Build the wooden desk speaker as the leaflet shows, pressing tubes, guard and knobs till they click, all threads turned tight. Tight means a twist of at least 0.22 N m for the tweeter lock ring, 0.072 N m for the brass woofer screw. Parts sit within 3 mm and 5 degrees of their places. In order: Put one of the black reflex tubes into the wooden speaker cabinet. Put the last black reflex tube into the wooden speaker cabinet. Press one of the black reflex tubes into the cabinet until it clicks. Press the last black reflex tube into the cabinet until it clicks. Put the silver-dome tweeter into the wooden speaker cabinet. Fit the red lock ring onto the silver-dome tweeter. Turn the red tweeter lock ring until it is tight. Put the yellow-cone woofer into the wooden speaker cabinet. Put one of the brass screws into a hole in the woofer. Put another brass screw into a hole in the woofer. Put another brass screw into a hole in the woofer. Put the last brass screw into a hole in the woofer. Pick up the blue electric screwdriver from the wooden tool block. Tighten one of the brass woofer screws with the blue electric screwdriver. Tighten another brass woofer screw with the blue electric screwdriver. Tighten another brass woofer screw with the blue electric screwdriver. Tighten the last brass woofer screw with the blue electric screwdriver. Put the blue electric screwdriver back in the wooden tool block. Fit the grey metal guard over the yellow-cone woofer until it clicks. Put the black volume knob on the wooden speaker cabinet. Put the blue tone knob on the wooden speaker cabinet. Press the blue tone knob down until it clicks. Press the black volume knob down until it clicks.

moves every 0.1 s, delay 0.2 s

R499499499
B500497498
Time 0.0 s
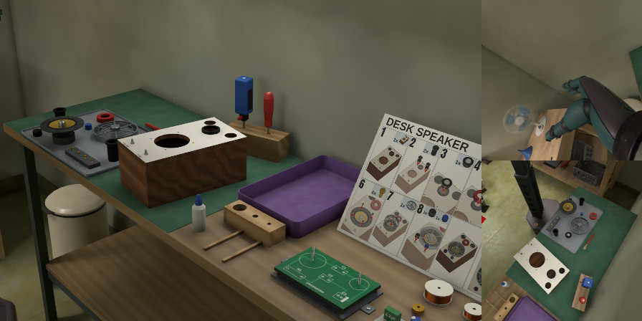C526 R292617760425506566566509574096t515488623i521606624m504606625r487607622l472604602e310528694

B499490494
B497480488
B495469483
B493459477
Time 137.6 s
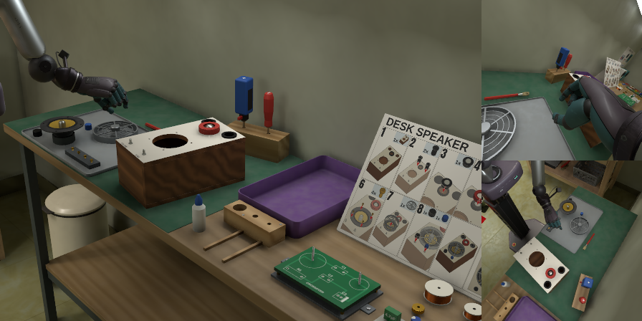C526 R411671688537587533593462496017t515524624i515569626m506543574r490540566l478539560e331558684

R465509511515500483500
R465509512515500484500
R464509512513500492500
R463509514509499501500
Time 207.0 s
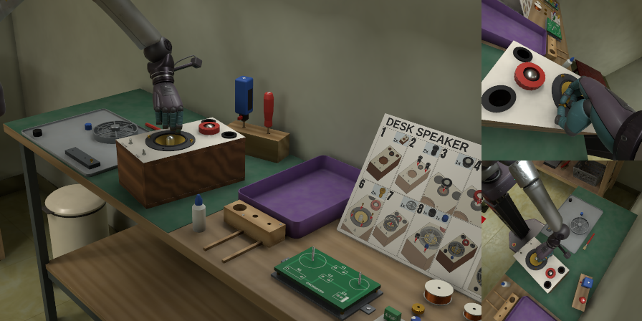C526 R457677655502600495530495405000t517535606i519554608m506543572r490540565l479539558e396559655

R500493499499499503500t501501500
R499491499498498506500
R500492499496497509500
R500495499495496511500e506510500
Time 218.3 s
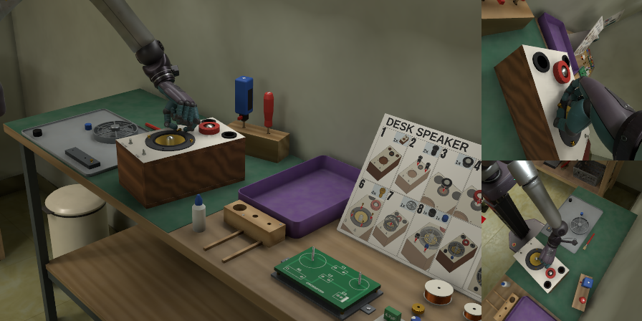C526 R459677656488593464591496459008t517531606i518563608m506544574r490540566l479539559e395557654

Ri501495500
Rt500501500i501495500
Rt500502500i500495500
Rt500499500i500499500
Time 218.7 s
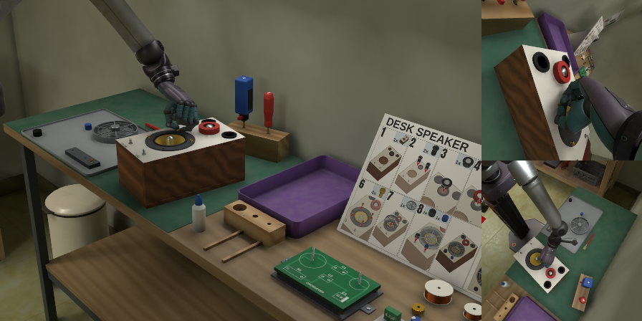C526 R459677656488593464591496459000t518535606i519558608m506544574r490540566l479539559e395557654

Rt500501498i500498498m500500499r500500499l500500499
Rt500501498m500500497r500500498l500500498
Rt500503499i500497499r500500497l501500497
Ri500498500m500500497
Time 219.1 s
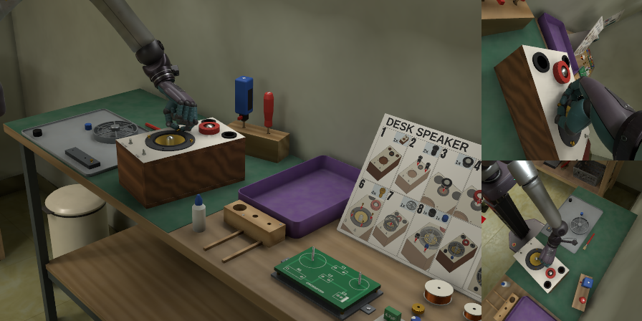C526 R459677656488593464591496459000t518535606i519554608m506544574r490540566l479539559e395557654

Rm500500497r500501498l500501498
R500499501m500500497r499501498
R501499502l500501499
R501499503
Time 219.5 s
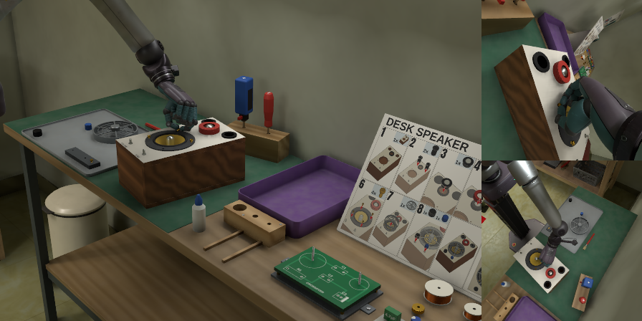C526 R459677656488593464591496459000t517536606i519553608m506544570r491540563l479539556e395557654

R501499503
R501499503
R502499503
hold
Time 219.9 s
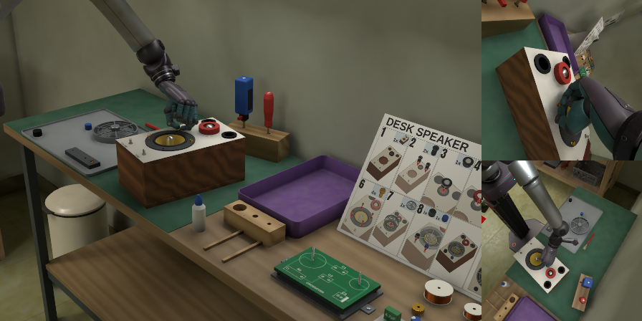C526 R460676657488593464591496459000t517536606i519553608m506544569r490541561l479540555e395558654

hold
R499500499
hold
hold
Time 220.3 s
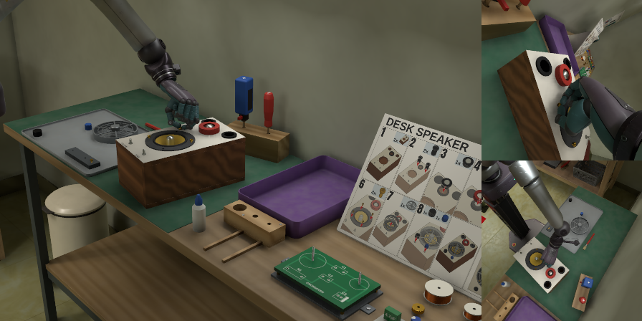C526 R460676658488593464591496459000t517536606i519553608m506544569r490541561l479540555e396558654

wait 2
Rt500501499i500499499
Rt499500500i500499500
Rt500498500i500502500
Rt500495501i499505500
Rt501493501i499510500m500500501r500500501l500500501
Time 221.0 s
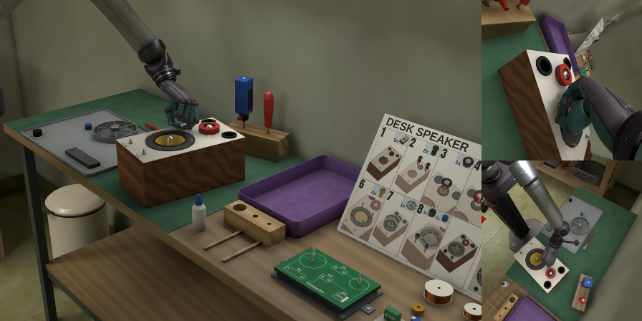C526 R460676658488593464591496459000t517536606i519553608m506544569r490541561l479540555e396558654

Rt501496500i499508500m500499503r500500502l500499502
Rt500500499m500499504l500499503
Ri500501500r500500502
R500500499m500500502r500500502
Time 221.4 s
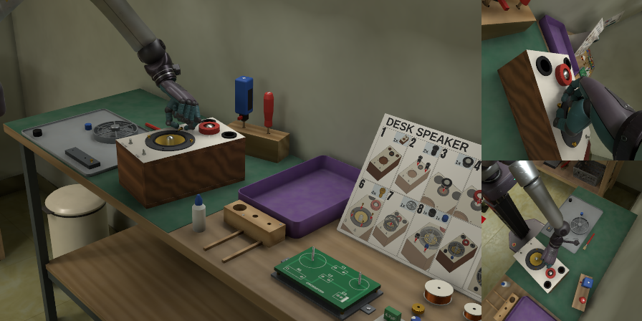C526 R460676658488593464591496459007t518530607i518561608m506544570r490541562l478540556e396558654

R500502499m500501502r500500502l501500501
Rr500500502l501500501
hold
Rt500500501l500500501
hold
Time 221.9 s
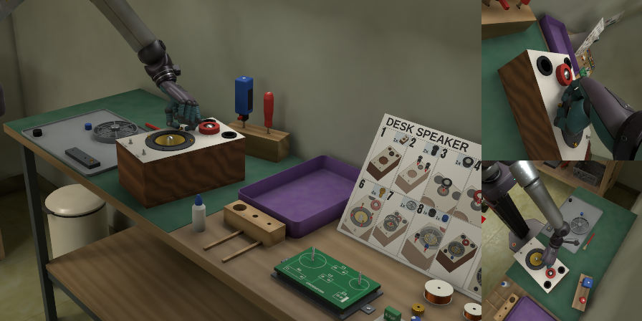C526 R460677658488593464591496459006t517532606i518563608m506544574r490541565l479539559e396559655

R499500499
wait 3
R499498499
R499497499500501500500
R499497499500505500500
R500498500500510500500
R500499500500515500500
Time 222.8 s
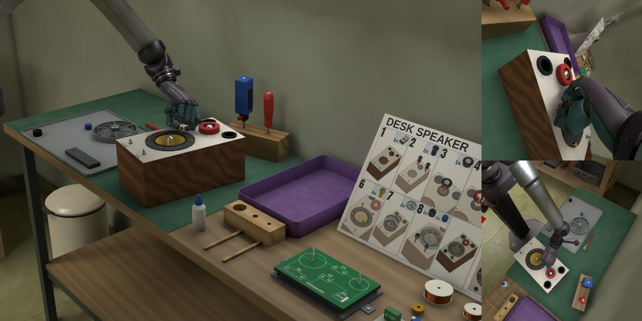C526 R460677658488593464591496459006t517532607i518563608m506544574r490541566l478539560e396559654

R499499500500518500500e506514503
R499499499500519500500
R499500499500517500500
R499500499500513500500
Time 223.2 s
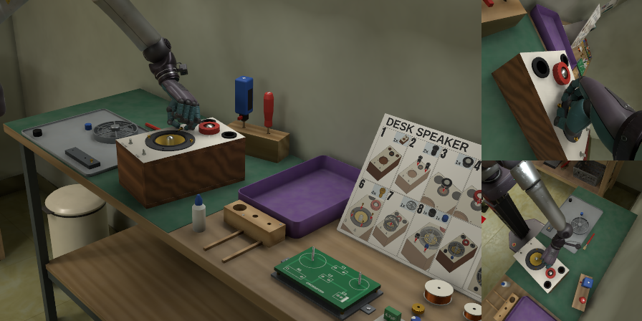C526 R460676659482593467584496445006t517532607i518562608m506544574r490541566l478539560e397561654

R499501499500509500500
hold
hold
R499500499
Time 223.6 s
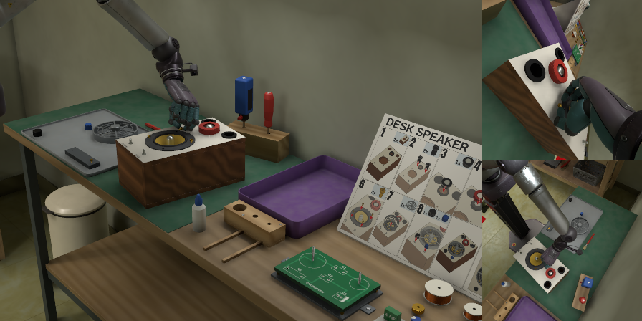C526 R460677659477593470573496432006t517532607i518563608m506544574r490541566l478539560e399565655

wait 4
R499500499
R500501499
R500502499
R500503499
Rt501500500
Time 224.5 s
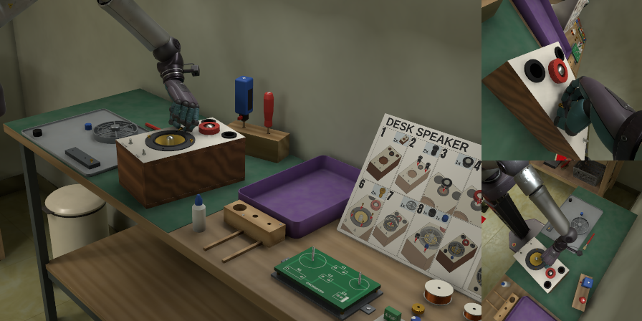C526 R460677659476593471572496430006t517532607i518563608m506544574r490541566l478539560e399566655

hold
hold
R499502499t501505500i500495500
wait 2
Ri501496501
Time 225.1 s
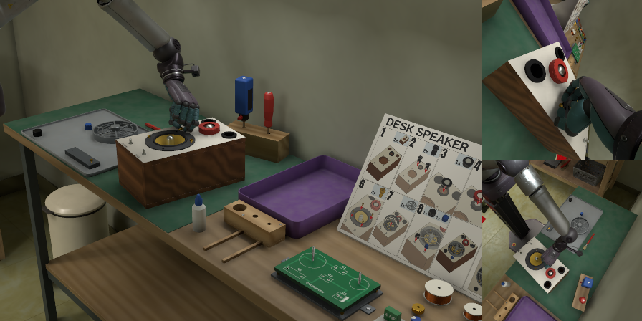C526 R460677659477593471572496430006t517532606i518562607m506544574r490541566l478539560e400566655

Ri500496501
Rt500496501i500496501
Rt500499499i500500499r500500499l501500499
Ri500500499m500500497r500500497l501500498
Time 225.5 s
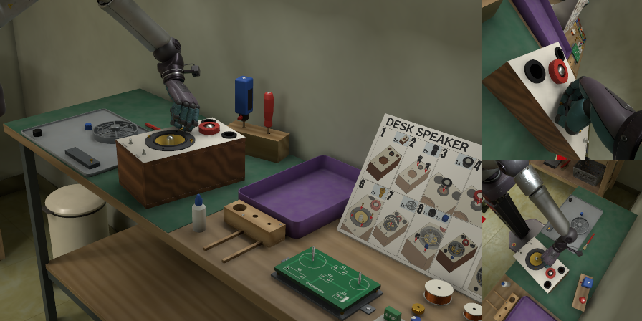C526 R460677659477593471572496430000t517536606i519557607m506544574r490541566l478539560e400566655

Rt501502499i500499499l501500497
Rm500500497r500500497
R499500500m500500497r500500497l500500498
R499499499l500501498
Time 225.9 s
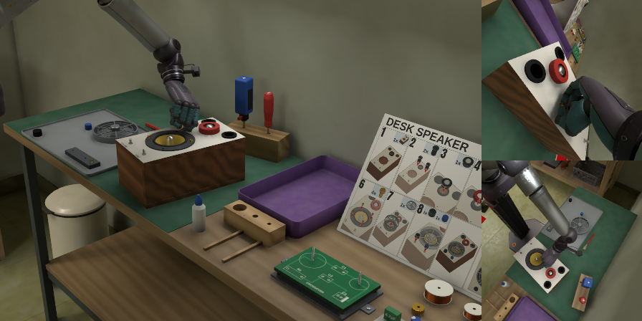C526 R460677659477593471572496430000t517535605i519557606m507544572r490541564l479539558e400566655

R499497499m500500498
R499495499t500501500r500501499
R499493499
R499491499i500499500
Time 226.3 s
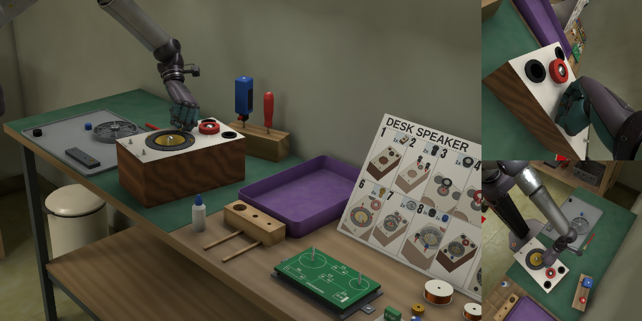C526 R460677659476593471572496430000t518536605i519556607m507544569r490541561l479540555e400566655

R499492499t500501500i500499500
hold
Rt500501500i500499500
Rt500503501i500497501m500500506r500499506l500499505
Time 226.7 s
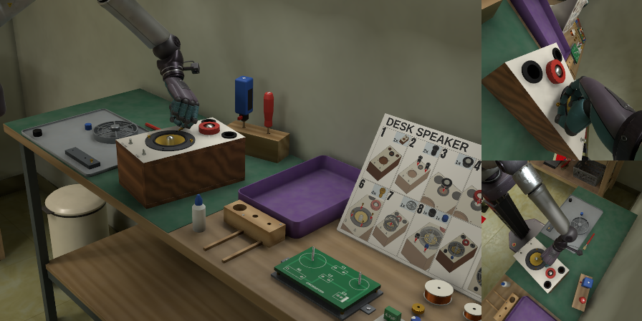C526 R460675659476593470572496430000t518536605i519555607m507544568r490541561l479540555e399564654

Rt500504501
Ri500497501l500499504
Rt500504500r500500501
Rt500501499i500498499l501500500
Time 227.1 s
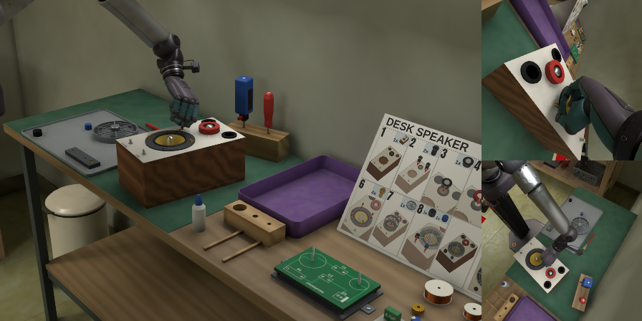C526 R460674659476593470572496430000t518538606i519553607m507543571r490541563l479539557e399564654

Rt500502498i501497498m500500498r500500497l501500498
Rm500500497l501500497
Rl500500498
Rt500501499i500499499
Rt500496500i499505500m500500501r500500501l500500501
